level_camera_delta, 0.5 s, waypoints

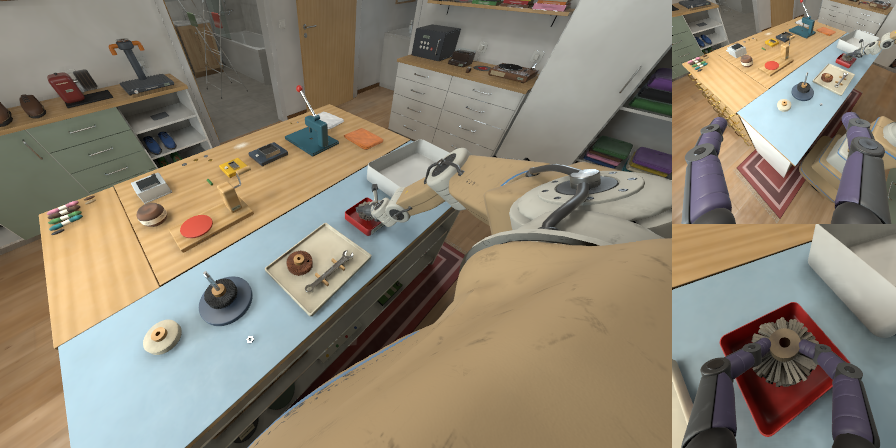R 122 659 686, -10 64 76, 99 -1 14, 28, tips 0 -22 146, 0 23 146. L -571 241 -172, 12 51 85, 99 -8 -9, 126, tips 0 75 146, 0 -74 147. Base. Head -42 48. Camera 1585, -1 74 67, 100 1 0

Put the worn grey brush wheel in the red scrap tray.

R500527500500500500485t500522491i500469487 L500500500 B500500500
